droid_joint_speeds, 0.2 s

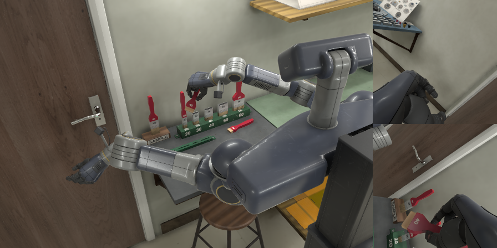R joints 11 82 -63 83 46 -67 14, 605 72 265, 42 3 -91, 62 72 31, 4, tips 17 33 125, 16 60 126, 7 44 68, -10 41 60, -21 40 54. L joints 43 93 -131 57 49 -82 -164, 577 606 119, 58 68 -44, 77 -63 4, 18, tips 15 -24 125, 16 -70 126, 6 -44 74, -10 -40 66, -21 -39 59. Torso joints 521. Base. Camera -401 527 959, 74 -30 -60, -42 -90 -7

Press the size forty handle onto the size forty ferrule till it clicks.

[0.27, 0.16, -0.07, -0.16, 0.44, 0.35, -1.00, 1.00, -0.002, 0.005, -0.004, 0.000, 0.000, 0.000, 0.000, 0.000, 0.000, 0.000, 0.000, 0.000, 0.000, 0.000, 0.000, 0.00, 0.00, 0.00, 0.00, 0.00, 0.00, 0.00, 0.82, 0.000, 0.000, 0.000, 0.000, 0.000, 0.000, 0.000, 0.000, 0.000, 0.000, 0.000, 0.000, 0.000, 0.000, 0.000, -0.003, 0.000, 0.000, 0.00]
